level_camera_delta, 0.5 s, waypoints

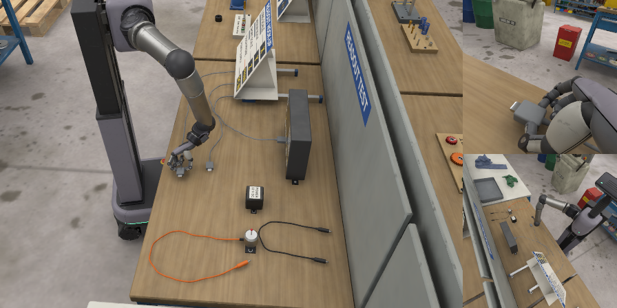R -184 1117 1028, 2 77 -64, -100 0 -3, 13, tips 15 21 91, 14 56 92, 5 37 53, -8 36 47. Base. Camera 1135, 0 71 71, 100 0 0

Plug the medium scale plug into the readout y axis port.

R634465582500435502487t501519491i505480488m500500501r500500500 B500500500
